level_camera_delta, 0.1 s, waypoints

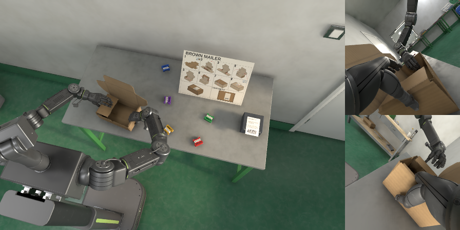R -280 1437 599, -15 99 3, -97 -15 20, 3, tips 16 33 103, 16 49 106, 4 47 105, -11 46 101, -23 44 92. L -455 1364 683, 52 84 -14, -81 54 21, 81, tips 13 12 103, 18 -89 104, 3 -90 105, -11 -90 103, -23 -88 86. Base. Camera 2237, -2 91 41, 100 3 0

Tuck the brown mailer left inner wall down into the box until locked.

R500505500500499499497t497519492i501486495m500494497r500500499l500500500 L501501500500499500500t500497501i500500500m500500500r500500500l500500500 B500500500
